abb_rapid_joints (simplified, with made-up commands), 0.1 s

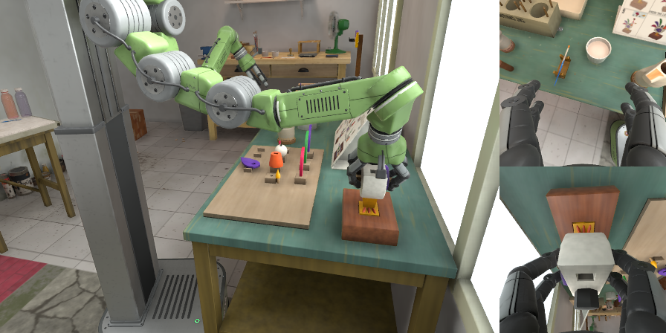R joints 22 45 17 41 77 -132 -133, 658 -308 134, 12 46 -88, -97 25 0, 52, tips 19 -34 146, 18 34 146, -18 34 146, -18 -34 146. L joints 62 -8 58 78 82 -135 94, 411 546 201, 57 2 -82, 1 -100 -1, 126, tips 18 72 147, 18 -72 147, -18 -72 147, -18 72 147. Torso joints 688. Base. Camera 399 -1003 490, -4 91 -41, 100 2 -4
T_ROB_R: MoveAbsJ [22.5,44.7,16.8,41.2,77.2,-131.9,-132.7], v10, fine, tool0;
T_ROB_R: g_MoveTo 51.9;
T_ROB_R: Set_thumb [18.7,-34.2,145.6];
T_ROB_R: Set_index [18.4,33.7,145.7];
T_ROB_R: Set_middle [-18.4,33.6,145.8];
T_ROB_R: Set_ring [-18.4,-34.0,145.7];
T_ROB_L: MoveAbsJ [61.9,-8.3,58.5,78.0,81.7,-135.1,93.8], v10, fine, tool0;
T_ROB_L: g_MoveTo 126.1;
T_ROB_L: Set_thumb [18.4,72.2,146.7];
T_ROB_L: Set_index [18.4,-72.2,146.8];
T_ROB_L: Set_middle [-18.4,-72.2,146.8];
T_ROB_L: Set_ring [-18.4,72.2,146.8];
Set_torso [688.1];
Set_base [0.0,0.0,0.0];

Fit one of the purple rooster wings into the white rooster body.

T_ROB_R: MoveAbsJ [22.4,45.1,16.7,40.9,77.3,-132.1,-132.6], v20, fine, tool0;
T_ROB_R: g_MoveTo 51.1;
T_ROB_R: Set_thumb [18.7,-35.3,145.6];
T_ROB_R: Set_index [18.4,34.7,145.7];
T_ROB_R: Set_middle [-18.4,34.1,146.4];
T_ROB_R: Set_ring [-18.4,-34.6,146.2];
T_ROB_L: MoveAbsJ [60.3,-9.5,58.4,79.6,82.8,-136.1,89.3], v80, fine, tool0;
T_ROB_L: g_MoveTo 107.1;
T_ROB_L: Set_thumb [18.4,60.5,146.7];
T_ROB_L: Set_index [18.4,-60.3,146.8];
T_ROB_L: Set_middle [-18.4,-60.3,146.8];
T_ROB_L: Set_ring [-18.4,60.3,146.8];
Set_base [-0.2,0.0,0.0];
